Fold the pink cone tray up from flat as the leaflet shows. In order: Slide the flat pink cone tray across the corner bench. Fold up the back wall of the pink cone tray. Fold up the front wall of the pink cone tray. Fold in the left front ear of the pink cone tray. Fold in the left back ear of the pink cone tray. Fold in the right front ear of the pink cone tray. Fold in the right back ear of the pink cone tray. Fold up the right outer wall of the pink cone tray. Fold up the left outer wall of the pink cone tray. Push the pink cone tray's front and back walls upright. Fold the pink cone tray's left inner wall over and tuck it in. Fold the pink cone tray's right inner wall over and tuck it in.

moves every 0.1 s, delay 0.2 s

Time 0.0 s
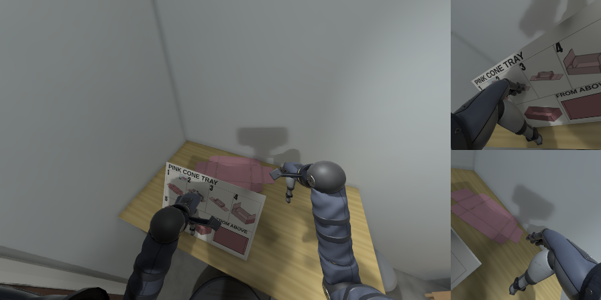C544 R556619326500600500508500600096t515488623i521606624m504606625r487607622l472604602e577631255 L476637307500600500492500400096t515512623i521394624m504394625r487393622l472396602e441636226

hold
Rt500498499i500502499
Rt500492497i500509496m500505498r500503499
Rt498485492i500514492m500514492r500510495l499505497
Rt499481487i500521486m500516489r500514491l499511492
Rt502484486i500518485m500515488r500519485l498517485
Rt502491491i500511489m500512490l499513488
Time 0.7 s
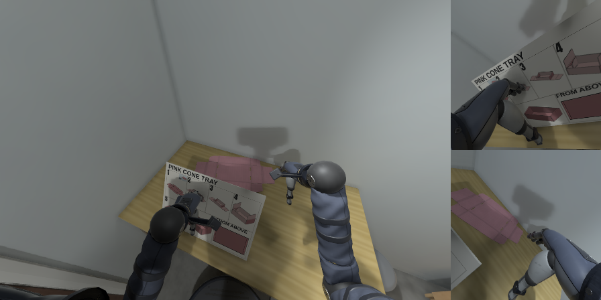C544 R556619326500600500508500600096t514473615i521619618m504618618r487616617l471610599e577631255 L476637307500600500492500400096t515512623i521394624m504394625r487393622l472396602e441636226

Rt499496496r500509493
Rt499499498r500504497l499505495
Rt499500500i500499501m500499501r500500501l500501498 Lt500499500i500501500m500501500r500501500
R501509510t501504505i500495505m500495505r500494505l501497504 Lt500491501i500509501m500509500r500509500l500507504
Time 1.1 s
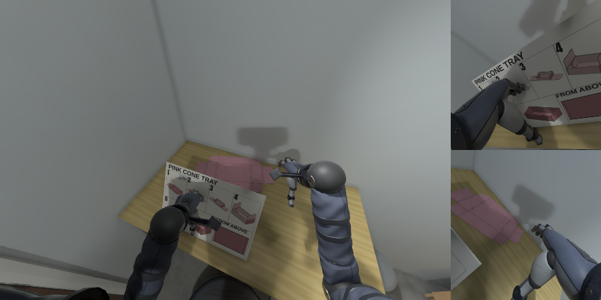C544 R556619326500600500508500600096t515464606i521630607m504630608r487630605l470623587e577631255 L476638307500600500492500400096t515512623i521394624m504394625r487393622l472396602e441636226

R502524527i500495505 Li500510501m500512500r500512500l500509505
R503534537t500504504i500494504m500495504r500495504l501498502 Lt500492501m500511500r500511500l501508504
R504536539501501500500t500504502i500497501m500499500 Lt500494500i500505500m500505500r500505500
R504535539502501500500t500505502i500495503m500498501 Lt500494501m500501500r500502500
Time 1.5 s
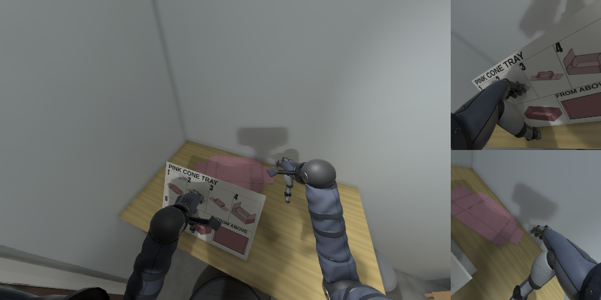C544 R557628336500600499508501600096t515468611i521624612m504625613r487625610l471619590e577631255 L476637307500600500492500400083t515503624i521404625m504405625r488405622l472404607e441636226

R503535539t500501500i500500501e510494510 Lt500484501i500508501m500503500
R503535539t500502501i500499500m500498501e511492513 Lt499500500i500501500m500501500
R505535539502501500500t500510506i500495502m500496502 Lt500504499i500499500
R504535540t500500501i500499500m500499500 Lm500499500
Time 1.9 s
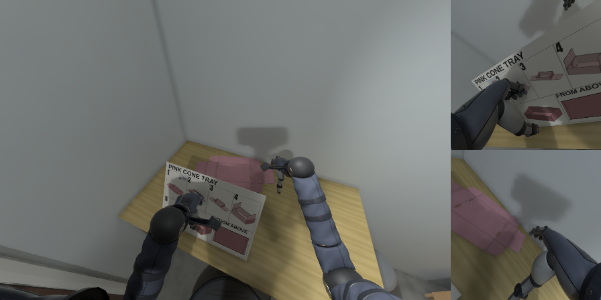C544 R559644353500600500508500600096t515471613i521621614m504623614r487624611l471619590e579629260 L476638307500600500492500400067t515492625i521411626m504408625r488407622l473405607e441636226

R502535539t500503502i500497502m500498501e500491521
R502535539t500494497i500504499m500502500e503487524 Li500499500
R504535539502501500500m500502500e498485527
R504535540i500503498e496481530
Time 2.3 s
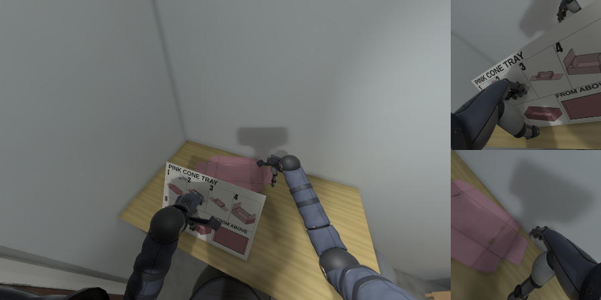C544 R560660371500600501509499600096t515475615i521619615m504621615r487624611l471619590e578625269 L476637307500600500492500400076t515499624i521408626m504408625r488407622l473405607e442636226

R504535540e490478534
R503525529
R500510512
hold
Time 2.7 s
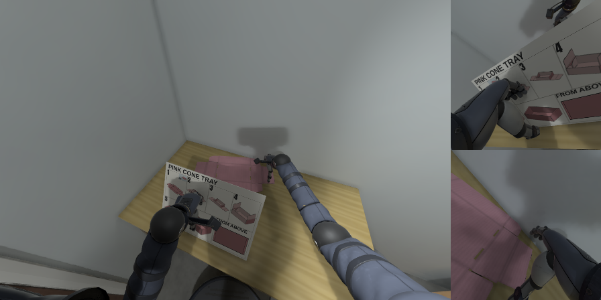C544 R562674386500600501510499600096t515471614i521622613m504623615r487624611l471619590e574616283 L476638306500600500492500400076t515499624i521407626m504408625r488407622l473405607e441636226

hold
R500500500501500500500
R500500501
hold
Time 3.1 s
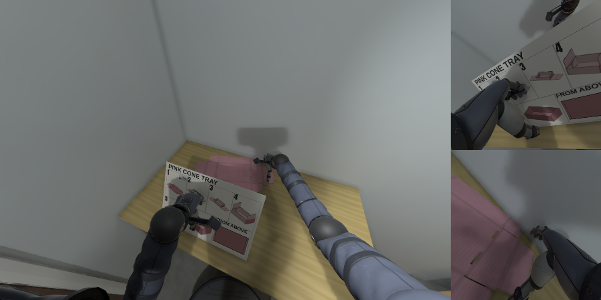C544 R562674387500600503510497600096t515471613i521622613m504623615r487624611l471619590e573616283 L476637307500600500492500400076t515499624i521407626m504408625r488407622l473405607e441636227

hold
R500500499 L500500500
hold
hold
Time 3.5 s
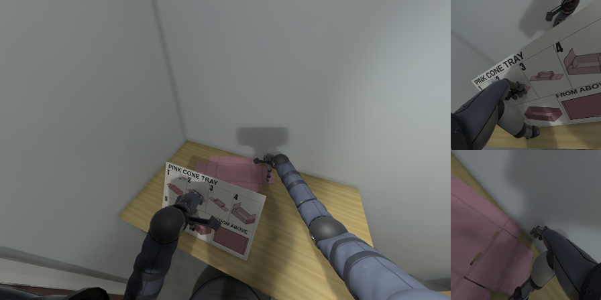C544 R562674387500600503510497600096t515471613i521622613m504623615r487624611l471619590e574616283 L476637307500600500492500400076t515499624i521407626m504408625r488407622l473405607e441636226

R500502500
R501516499
R502529497499500500500
R501524498
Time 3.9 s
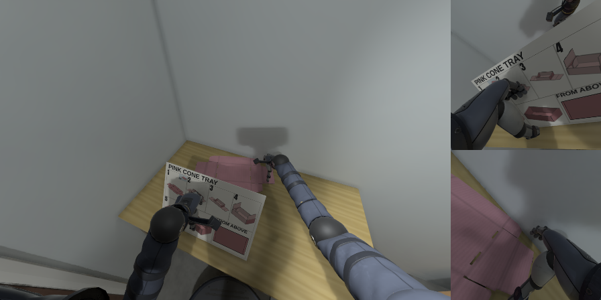C544 R562677387500600503510497600096t515471613i521622613m504623615r487624611l471619590e573616283 L476638307500600500492500400076t515499624i521407626m504408625r488407622l473405607e441636227

R500512500
R500505500
hold
hold
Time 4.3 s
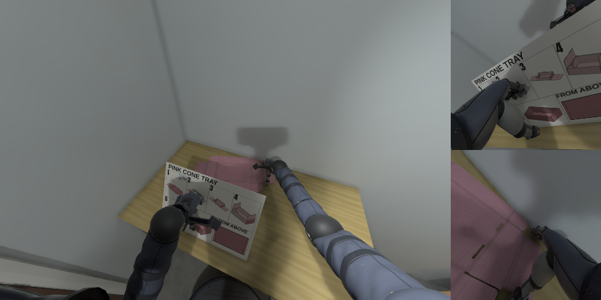C544 R562685386500600502510498600096t515471613i521622613m504623615r487624611l471619590e571615284 L476638307500600500492500400076t515499624i521407626m504408625r488407622l473405607e441636226

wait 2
Rt500505503i500496503m500494504r500494504l501496504
hold
Ri500496503m500494503r500495504l500496504
Rt500502501i500496503m500495503r500495503l500495504
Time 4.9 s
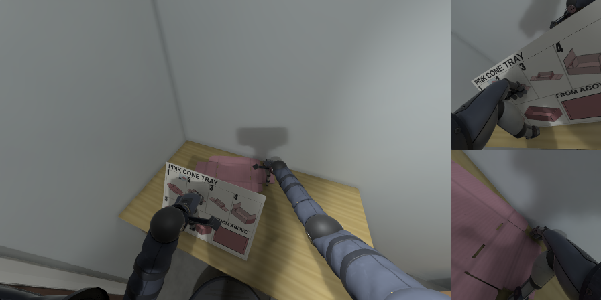C544 R562685386500600502510498600096t515474616i521619615m504619618r487619614l472616593e571615284 L476638307500600500492500400076t515499624i521407626m504408625r488407622l473405607e441636226

Ri500496503m500495503r500495503l500495504
Rt500502501i500496503m500496503r500495503l500495504
Rt500503502i500495503m500495503r500496503l500495503
Rt500504502i500495503m500494503r500496503l500496503
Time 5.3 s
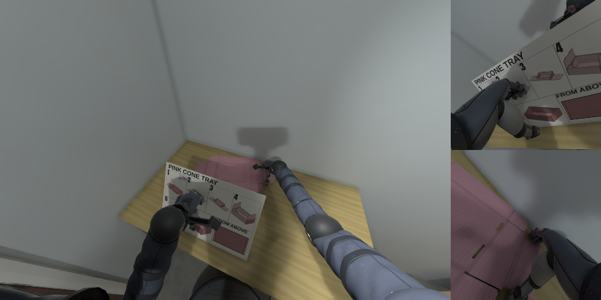C544 R562684386500600502510498600096t515477617i521615619m504614621r488613618l472610598e571615285 L476638307500600500492500400076t515499624i521407626m504408625r488407622l473405607e441636227

Rt500504502i500495503m500494503r500495503l500494504
Rt500499499i500494503m500498500r500494502l500496503
Ri500493503r500493501l500496503
Ri500493503l500497502
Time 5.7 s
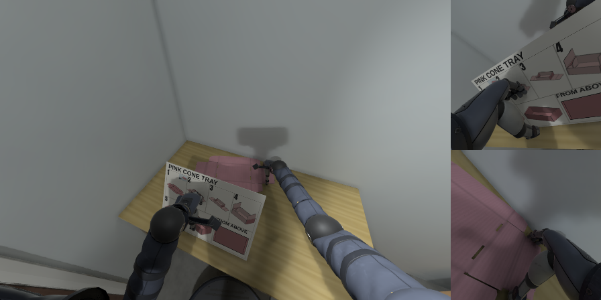C544 R562684387500600503510497600096t515479618i521611622m504612623r488608621l472604603e571615285 L476638307500600500492500400076t515499624i521407626m504408625r488407622l473405607e441636227

Rr500494500
Ri500494502r500494500
Ri500493502r500498500l500496502
R503503497r500501500l500496502
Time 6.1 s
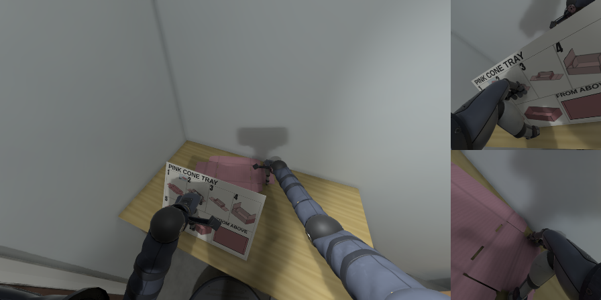C544 R562684387500600503510497599096t515478617i521608623m504611622r488601621l472600605e571615285 L476638307500600500492500400076t515499624i521407626m504408625r488407622l473405607e441636227

R508504493498501500500i500495502l500496502
R516504488498502500500i500496502l500496502
R524504483499503500500l501496502
R532504478499504500500i499494502l501496502
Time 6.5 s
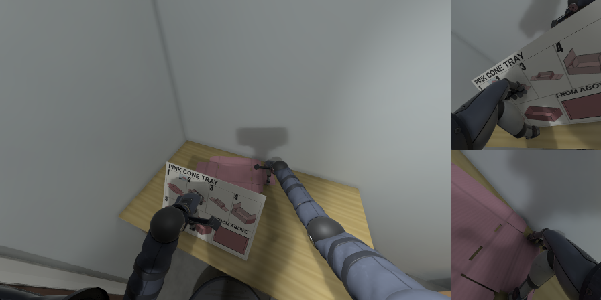C544 R566684384500600503511497599096t515478617i522607624m504611622r488602621l472595607e574617282 L476638307500600500492500400076t515499624i521407626m504408625r488407622l473405607e442636227

R539504474498504500500l500495501
R542504472498504500500i499495501l500495501
R543504471498504500500i499494501l500494500
R544505471498505500500i499495501l500494500
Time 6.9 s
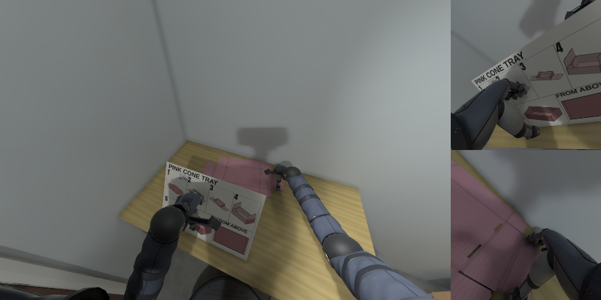C544 R581683375500600503516496599096t515478617i522604625m504611622r488602621l473588609e584622270 L476638307500600500492500400076t515499624i521407626m504408625r488407622l473405607e442636227

R544505470498505500500l500495500
R543506470497505500500l500495500
R543506471497505500500l500495500
R544506471498505500500l500495500e525494477
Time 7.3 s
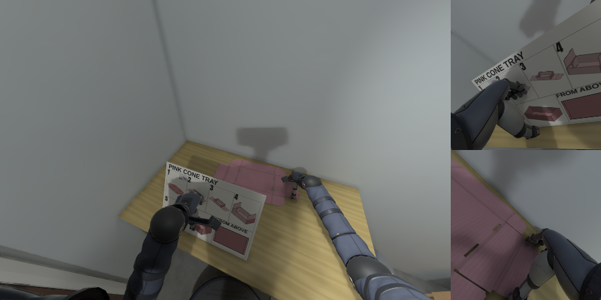C544 R599683363501600504523496597096t515478617i522600626m504611622r488602621l473581609e595623258 L476638307500600500492500400076t515499624i521407626m504408625r488407622l473405607e442636227

R544506471498505500500t500502501i499503499r500501500l499518497
R543506471497505500500t500506503i499500500m500499501l499524495
R542505471497505501500t500510504i499497501m500497501
R542505470498504501500t500510503r500499500
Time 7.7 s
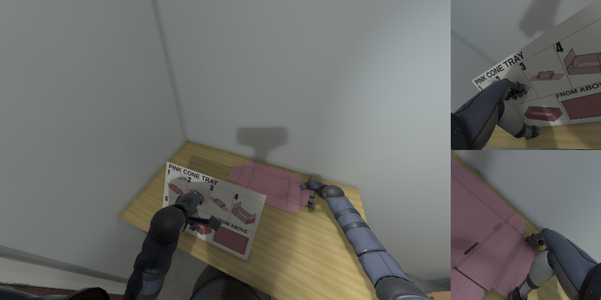C544 R617684351501600504529496596096t515480618i522602625m504611622r488602621l471594607e605621248 L476638307500600500492500400076t515499624i521407626m504408625r488407622l473405607e442636227

R542506470498504500500t499509503i499494502m500496501r500498501l501501500
R543506469498505499500t498507502i499493501
R542506469498504500500r500498500
R540506469498502500500r500499500
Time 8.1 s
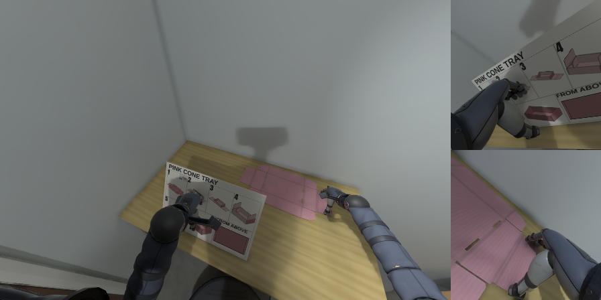C544 R635683339501600503535497593096t517486621i522601626m504607624r488601622l472599605e613616238 L476638307500600500492500400076t515499624i521407626m504408625r488407622l473405607e442636227

R539507469499501500500
R537507466
R533507462
R524507457
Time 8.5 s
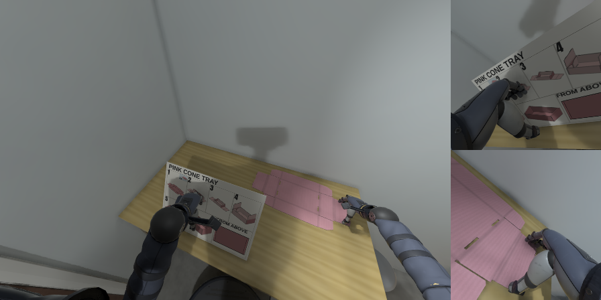C544 R651683326500600503537498593096t518490622i522600626m504607624r488600622l473599605e621609230 L476638307500600500492500400076t515499624i521407626m504408625r488407622l473405607e442636226

R514507453
R504507451
R496507450
R490507450
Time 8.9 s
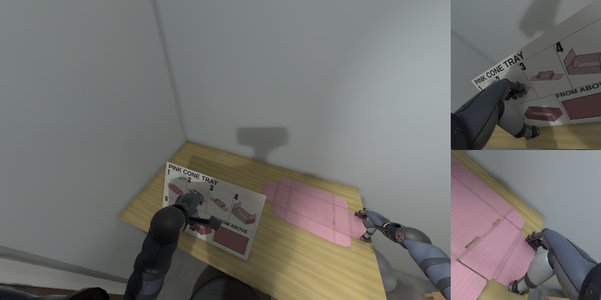C544 R657683307501600503537497593096t518491622i521600625m504608624r488600622l473599605e625602215 L476638307500600500492500400076t515499624i521407626m504408625r488407622l473405607e442636226

R486507451m500497502l500499500
R483507452t499501501i500494501m500497502
R482507452
R482508455t499501501i500495501m501495501l499502499
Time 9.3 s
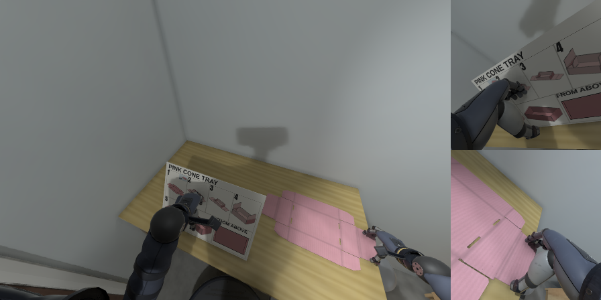C544 R652683288501600503537497593093t516494623i521597626m503608625r488600622l473596606e623596198 L476638307500600500492500400076t515499624i521407626m504408625r488407622l473405607e442636226

R483508459t500503502i500488500m501488501l499500500
R486508466t500506502m500489500l499496502
R490509474
R493510482t501501501i500494500m500495500l500497501
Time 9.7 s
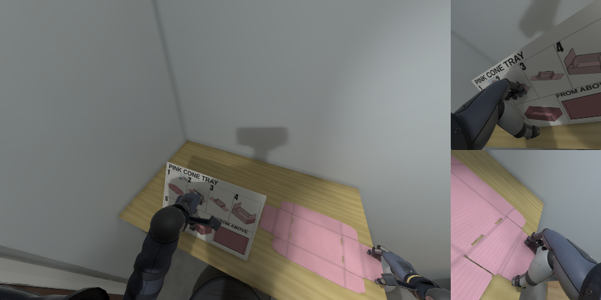C544 R645682272501600503537497593072t514505626i521588626m504597626r488600622l473592608e617592184 L476638307500600500492500400076t515499624i521407626m504408625r488407622l473405607e442636227

Rt501497500i500495499m500495500l500496501
R498510492i500495499l500496500
Rt501493499i500496499m500497500l500497500
Rt501494499i500496500m500496500l500497500
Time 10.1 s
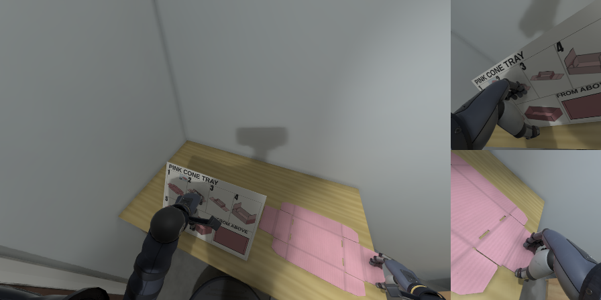C544 R644682269501600502537498593054t514517627i521581625m504592625r488600622l473587609e616591182 L476638307500600500492500400076t515499624i521407626m504408625r488407622l473405607e442636226

Rt501495499i500496500m500495500l500497500
Rt501498499i500493500m500492500l500494500
Rt502503498i500489499m500489499l500491500 L502499500
Rt502504499i500488499m500490500l500492500
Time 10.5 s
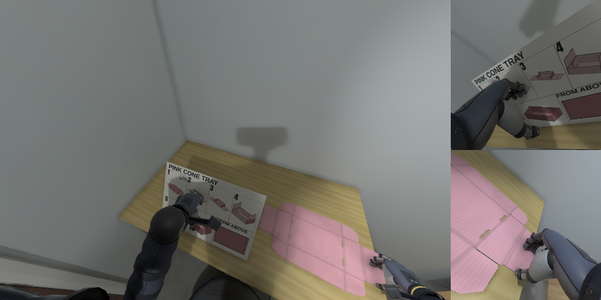C544 R644682269501600503537497593052t514516625i521579625m504588625r488600622l473582609e616591182 L476638307500600500492500400076t515499624i521407626m504408625r488407622l473405607e442636226

L502499500
hold
hold
R499497496
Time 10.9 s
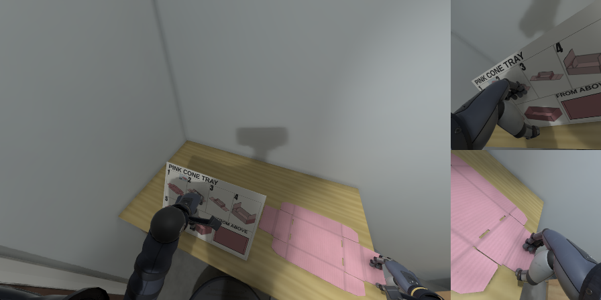C544 R644682269501600504537496593046t514516624i521577625m504579625r488600622l473574609e615591181 L476637307500600500492500400076t515499624i521407626m504408625r488407622l473405607e442636227

R499484497t501502500i500494500r500495500l500502500
R497467507t500496500i500506500m500502500r500487500l500506500e495495491
R492459514t500494500i500512500m500503500r500485500l500508500e487507491
R486461518t500494500i500510500r500488499l500507500e482518494
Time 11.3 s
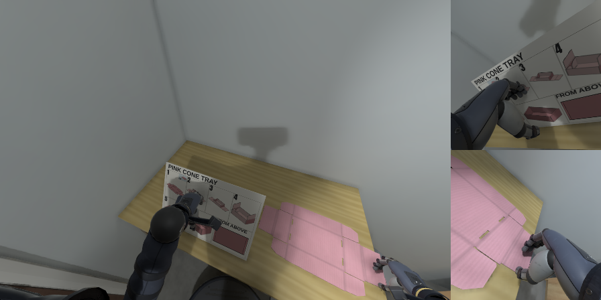C544 R642675269500600502537498593042t515518624i521571625m504578625r488594622l473577609e613589178 L476637307500600500492500400076t515499624i521407626m504408625r488407622l473405607e441636227

R483470517e481523499
R489484510r500497500e488516501
Re497505501
hold
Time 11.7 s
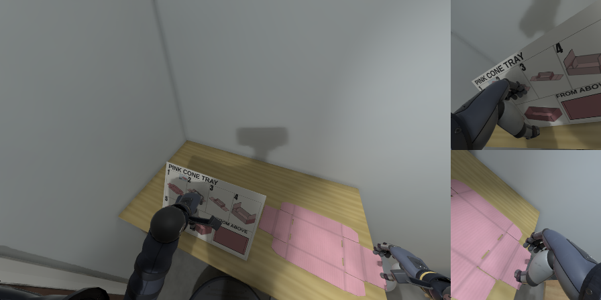C544 R637662275501600502537498593053t515513624i521581625m504581625r488582621l472584609e607596177 L476637307500600500492500400076t515499624i521407626m504408625r488407622l473405607e442636227

hold
hold
hold
R500500501 L499501500
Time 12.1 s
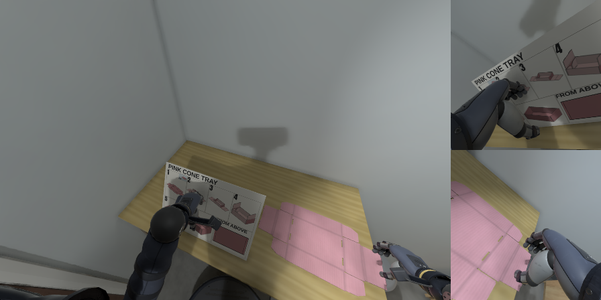C544 R637662275500600502537498593053t515513624i521581625m504581625r488581622l472584609e607596177 L476637307500600500492500400076t515499624i521407626m504408625r488407622l473405607e442636227

L499501500
R500500500
hold
hold
B499500502
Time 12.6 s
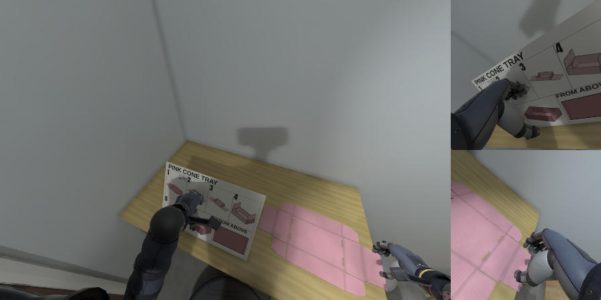C544 R637662275500600502537498593053t515513624i521581625m504581625r488581622l472584609e607596177 L476637307500600500492500400076t515499624i521407626m504408625r488407622l473405607e441636227

B495500509
B490500519
B484500529
R499499499 L498500498 B479499538
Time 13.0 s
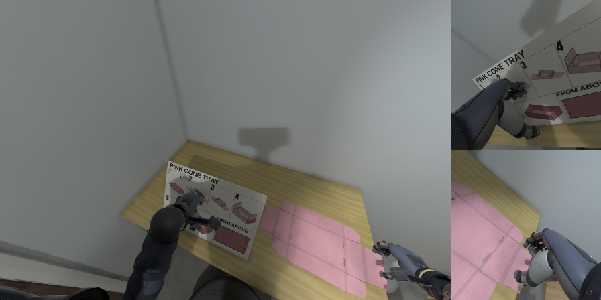C544 R637662275500600502537499593053t515513624i521581625m504581625r488581622l472584609e606596176 L476637306500600500492500400076t515499624i521407626m504408625r488407622l473405607e441636226

B474499547
B470499554
R500500500 B467498561
B463498568
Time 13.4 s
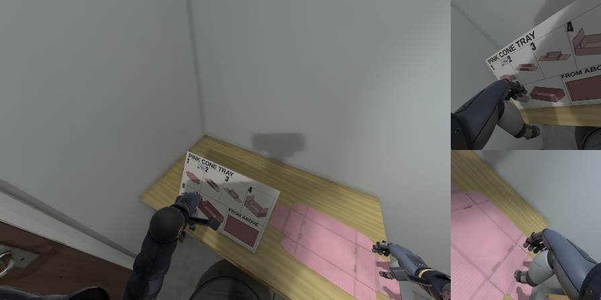C544 R637662275500600502537498593053t515513624i521581625m504581625r488581622l472584609e607596177 L475638307500600500492500400076t515499624i521407626m504407625r488407622l473405607e441636226

B460497571
R500500500 B459497575
B458497576
R500500500 L500500500 B457497577
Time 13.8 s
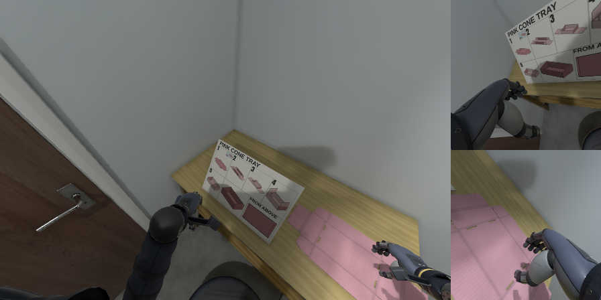C544 R637662276500600502537498593053t515513624i521581625m504581625r488581622l472584609e607597177 L475638307500600500492500400076t515499624i521407626m504407625r488407622l473405607e441636226

B457497578
B458497576
B459497573
B461497570
